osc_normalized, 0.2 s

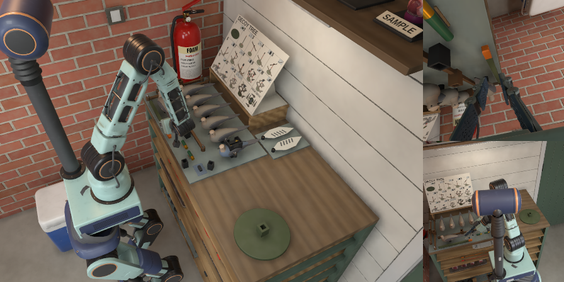R 333 289 79, 0 79 -61, -100 0 0, 27. Base. Camera 35 -785 1092, 30 63 -72, 90 -43 0

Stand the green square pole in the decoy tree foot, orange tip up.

[-0.006, 0.003, -0.041, 0.000, 0.000, 0.000, 0.60, 0.000, 0.000, 0.000]
